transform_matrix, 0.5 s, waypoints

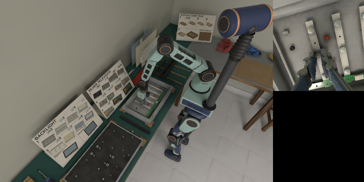R 389 187 23, 0 0 -100, 0 -100 0, 13. Base. Camera -35 966 1226, 34 -55 -76, -84 -54 0
matrix: 1.000 0.004 -0.003 0.389 0.004 -1.000 -0.002 0.187 -0.003 0.002 -1.000 0.023; gripper: 0.013
base: 0.000 0.000 0.000

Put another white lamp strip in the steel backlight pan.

matrix: 1.000 0.004 -0.005 0.389 0.004 -1.000 -0.002 0.187 -0.005 0.002 -1.000 0.022; gripper: 0.028
